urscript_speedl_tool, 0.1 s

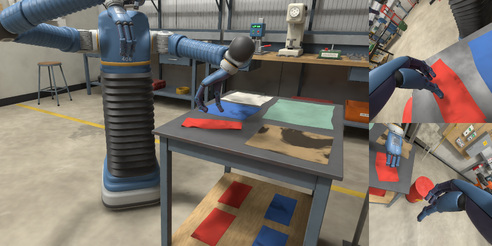R -209 77 962, -2 100 5, 50 5 -86, 42, tips 15 13 144, 23 70 142, 6 70 142, -11 71 138. L 115 275 942, 7 100 -1, 99 -7 -15, 42, tips 15 -13 144, 23 -70 142, 6 -70 142, -11 -71 137. Camera 1141, 1 34 94, 100 -2 0

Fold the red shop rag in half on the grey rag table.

speedl(in_tool([0.000, 0.000, 0.000, 0.00, 0.00, 0.00]), a=5) # right
rq_move(163) # right
set_thumb([0.000, 0.000, 0.000]) # right
set_index([0.000, 0.000, 0.000]) # right
set_middle([0.000, 0.000, 0.000]) # right
set_ring([0.000, 0.000, 0.000]) # right
speedl(in_tool([-0.005, -0.016, 0.113, 0.01, 0.00, 0.09]), a=5) # left
rq_move(162) # left
set_thumb([0.000, 0.000, 0.000]) # left
set_index([0.000, 0.000, 0.000]) # left
set_middle([0.000, 0.000, 0.000]) # left
set_ring([0.000, 0.000, 0.000]) # left
